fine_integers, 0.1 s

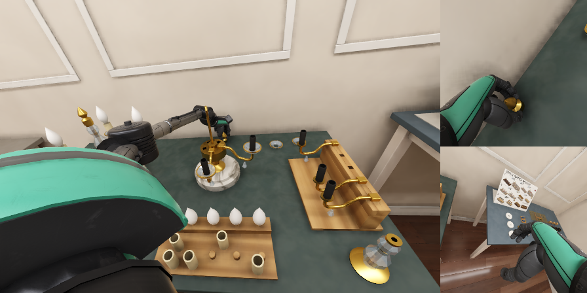R 539 -334 466, 1 1 -100, 98 20 1, 65, tips 15 7 124, 24 87 126, 6 87 125, -10 40 66, -22 39 60. L 574 627 18, 0 -1 -100, -94 -34 0, 22, tips 15 -28 125, 24 -66 126, 6 -64 126, -10 -40 66, -22 -40 59. Base. Head 49 32. Camera 128 67 520, 47 64 -61, 74 -66 -12
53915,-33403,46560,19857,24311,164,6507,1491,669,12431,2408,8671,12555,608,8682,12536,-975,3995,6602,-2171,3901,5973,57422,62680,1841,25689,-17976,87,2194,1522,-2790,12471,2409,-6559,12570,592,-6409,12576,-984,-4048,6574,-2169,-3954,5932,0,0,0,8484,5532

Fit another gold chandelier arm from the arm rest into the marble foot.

53921,-33406,46556,19856,24311,163,6509,1497,701,12429,2402,8635,12551,604,8760,12537,-975,3995,6610,-2155,3903,5983,57442,62636,1819,25680,-17977,90,673,1522,-3290,12271,2309,-6359,12470,592,-6209,12376,-982,-4038,6493,-2128,-3953,5868,0,4,-1,8477,5532
